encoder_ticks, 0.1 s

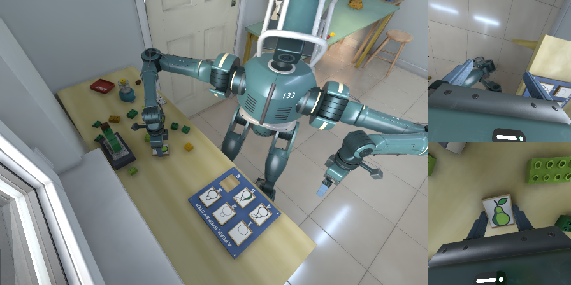R joints 104 85 -114 121 -94 80 -85, 347 -381 18, 0 0 -100, -86 -51 0, 54. L joints 124 80 -108 140 -79 98 -58, 290 300 139, 4 8 -100, 89 -45 0, 110. Torso joints 250. Base. Camera 797 42 798, -59 -22 -78, -40 91 5
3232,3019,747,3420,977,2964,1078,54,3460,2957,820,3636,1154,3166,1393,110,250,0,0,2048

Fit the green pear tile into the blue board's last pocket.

3247,3018,766,3428,994,2992,1082,46,3460,2958,820,3636,1153,3166,1393,110,250,0,0,2048
